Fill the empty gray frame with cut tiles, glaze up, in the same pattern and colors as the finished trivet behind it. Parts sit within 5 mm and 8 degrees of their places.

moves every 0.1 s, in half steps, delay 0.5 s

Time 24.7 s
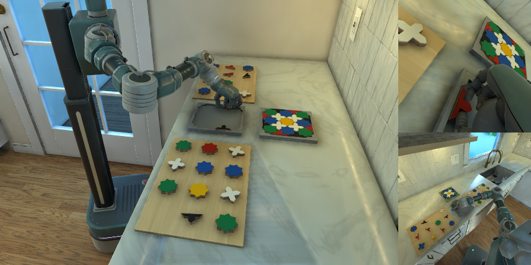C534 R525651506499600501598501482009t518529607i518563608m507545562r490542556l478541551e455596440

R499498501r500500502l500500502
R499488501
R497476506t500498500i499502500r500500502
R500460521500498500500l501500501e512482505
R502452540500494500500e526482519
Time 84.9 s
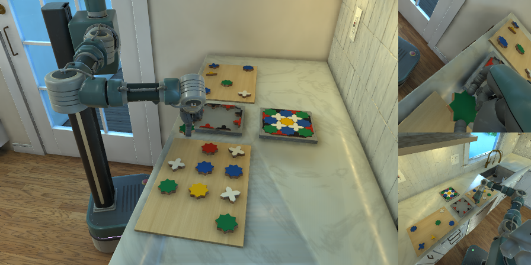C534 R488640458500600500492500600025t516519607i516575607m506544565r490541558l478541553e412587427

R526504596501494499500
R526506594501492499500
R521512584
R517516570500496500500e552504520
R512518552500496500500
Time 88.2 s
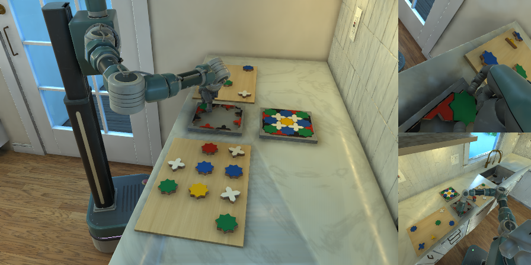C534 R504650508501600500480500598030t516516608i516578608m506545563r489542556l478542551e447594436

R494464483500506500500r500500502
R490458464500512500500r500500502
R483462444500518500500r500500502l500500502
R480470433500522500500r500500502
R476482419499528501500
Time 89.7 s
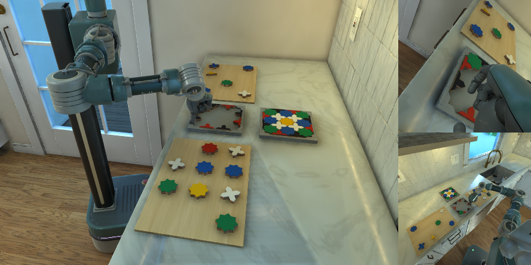C534 R493638468500600501524499597030t516515607i516578608m506543574r490541566l478539560e413588427

R474500401500532500500
R474500404499534501500
R474502404497534500500
R476504402499532499500
R477506403499532499500e490508502
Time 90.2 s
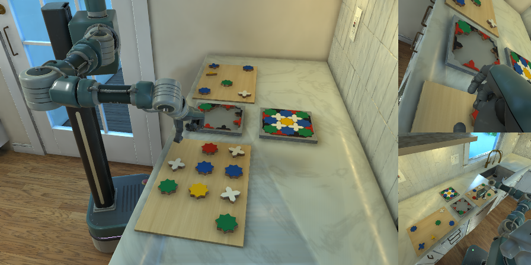C534 R487638441501600500552499586030t516515607i516578608m506543574r490541566l478539560e397586427

R480510415500528500500
R483512430500524500500
R488514448500518500500
R490516464497512500500
R496514483497506500500
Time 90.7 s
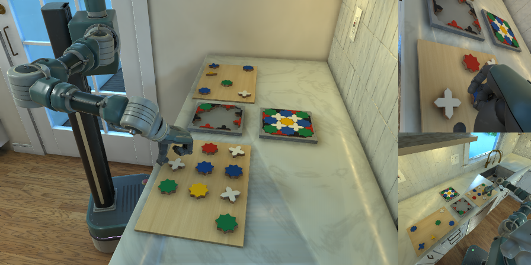C534 R480639415501600500575500566030t516515607i516578608m506543574r490541566l478539560e389584429

R498512496
hold
hold
R500498503500500500500
hold
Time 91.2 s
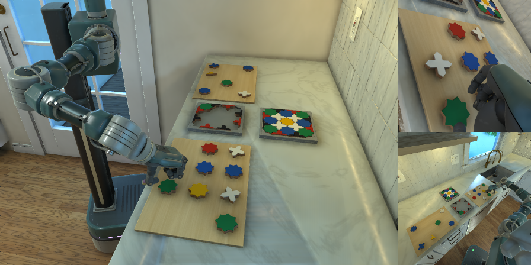C534 R475643399501600499585500552030t516515607i516578608m506543574r490541566l478539560e388586429

R500500503
R502510504
R503522506
R502524504
R500520503t500503499i500497500
R500514503t501505499i500495500
R500508503i500495500
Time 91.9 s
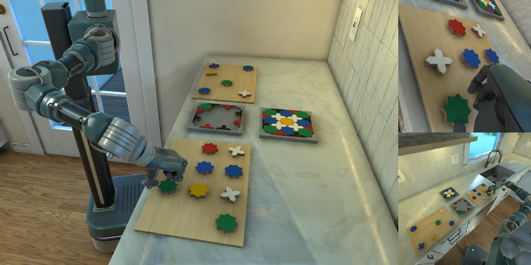C534 R475644398500600499586500552030t516515607i516578608m506543574r490541566l478539560e389586429

Rt500501500i500499500
R500502503t500502500i500498499m500500499r500500499l501501499
Rt500505499i501496498m500500497r500500497l501500497
Rt500506499i501495498l501501497
Rm500500497r500500497
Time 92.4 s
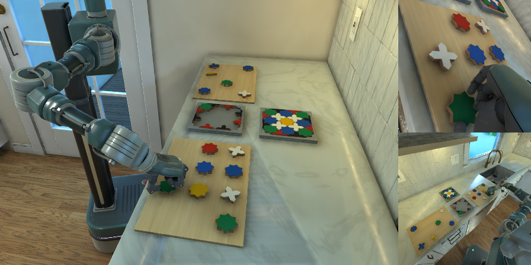C534 R476650399500600499586500552027t516518606i516576608m506543574r490541566l478539560e389587429

Rt500506499i501493499m500500497r500500497l501501497
R500498503m500500497
R500492503m500500497r500500497
R500482506t500507498m500500497r500501497l500500498
R504464522500498500500
R508452542500494500500i501494498m500500497r500501497l500500498
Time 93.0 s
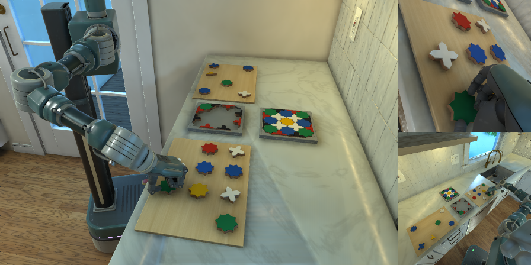C534 R476650399500600499586500552025t516519606i516575607m506544571r490541562l479540557e390587429

R514454562500490500500
R519466574500488500500
R524480589500486500500m500501498r500501499l500501499
R526490599500484500500
R528494606500482500500
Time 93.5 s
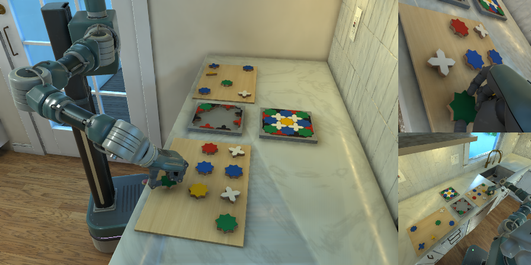C534 R477645401500600499585500553025t516519607i516575608m506544566r490541558l479540553e389586429

R526496608501482501500
R526498608503482500500
R528500606501482499500
R528500606500482500500
R528500606500484500500
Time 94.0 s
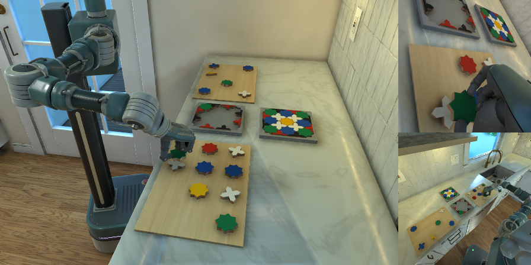C534 R483639423500600499578500563025t516519607i516575608m506545563r490542556l478541551e387584429

R528504606501484499500
R525506604501482499500
R521512592500484500500
R519516577500488500500
R514520559501490499500
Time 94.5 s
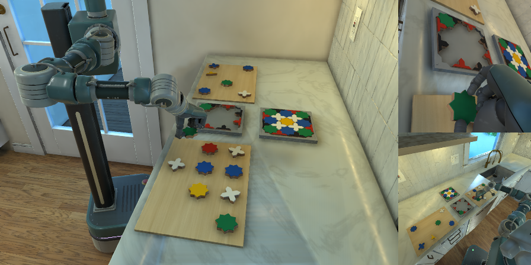C534 R490639451500600500566500575025t516519607i516575608m506545563r490542556l478541551e394584428

R509520543501494499500
R503518524
R500512508
hold
hold
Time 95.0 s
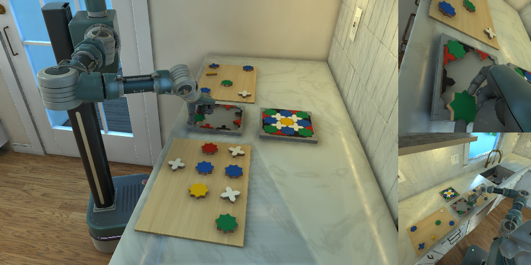C534 R497642475500600500556500583025t516519607i516575608m506545563r490542556l478541551e408585427

hold
R497502500
R497508500499500499500
R497512500
R497514503
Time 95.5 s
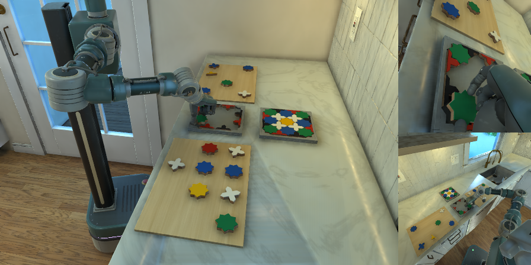C534 R498646479500600501554499584025t516519607i516575608m506545563r490542556l478541551e412586427

R497512503
R499508501t501504499i501495498l500501500
Rt500501500i500498500l500501500
Rt500499500i500501500l500499500
R497500503t499499500i500502500l500499500
Rt499498500i500503500
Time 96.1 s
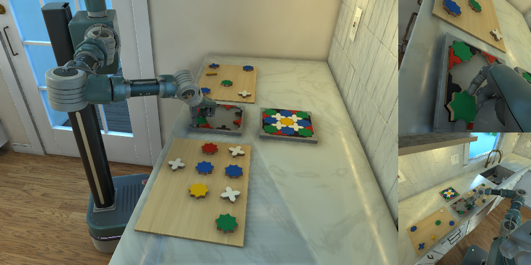C534 R498648479501600500554499584025t516519607i516575608m506545563r490542556l478541551e412586427

Ri500503500m500500502r500499501l501500501
Rt500498500m500499506r500499504l501498503
Rl501499505
Rm500500506
Rm500500504r500500502l500500503
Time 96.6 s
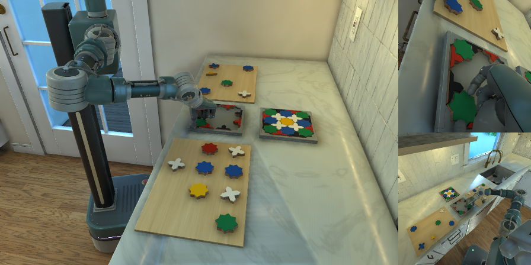C534 R498649479501600500554499584027t516519607i516576608m506545563r490542556l478541551e412586427

Rr500500502
hold
Rr500500502l501500501
R499496501
R499488501t500499501r500499501
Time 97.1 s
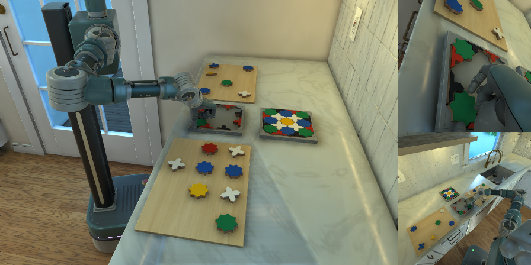C534 R498650479501600500554499584030t516516607i516578608m506544569r490541560l479539556e412586427

R499478504i499500500m500500501r500499501l500500501
R504466520500502500500m500500502r500500502
R509460538500504500500m500500502r500500502l500500501
R515464557499508501500l500500501
R522472568500510500500m500500501
R527482584500512500500
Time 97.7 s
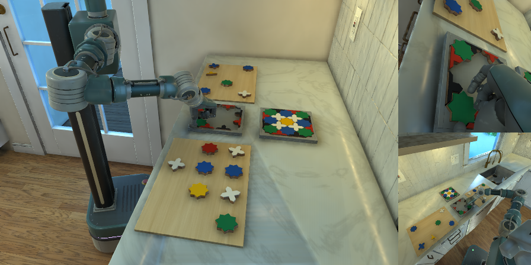C534 R498648479501600500554499584030t516516607i516578608m506544572r490541563l479539558e412586427

R531490593500514500500
R531496599500514500500r500500501
R531496599501514499500e586516524
R530498601501516499500e588510531
R530498601500516500500
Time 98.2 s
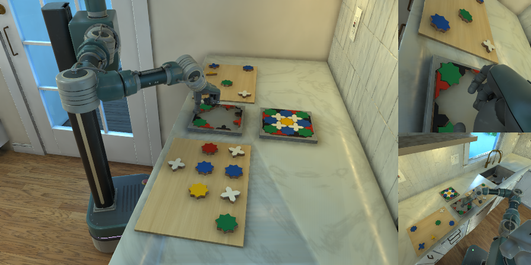C534 R503640491500600500559500581031t516515608i516578608m506544574r490541565l478539559e419587427

R531498599500514500500
R531498599501514499500
R530498598500516497500
R530500598499516499500
R531502599500514500500
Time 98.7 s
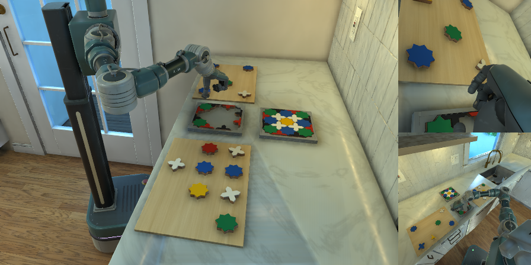C534 R512639517500600501569500572031t516515608i516578608m506544574r490541566l478539559e442592433

R530506598501514499500
R527510587501512499500
R522512571501510499500
R517514553500508500500e532502551
R510516539500506500500
